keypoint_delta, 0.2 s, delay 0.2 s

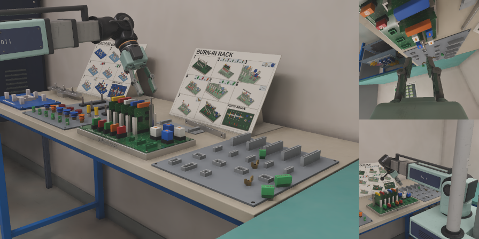R -102 222 1249, 39 82 -43, 86 -17 47, 35. Base. Camera 390, 0 25 97, 100 0 0

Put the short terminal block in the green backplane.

R616491433471523540479520521 B500500500
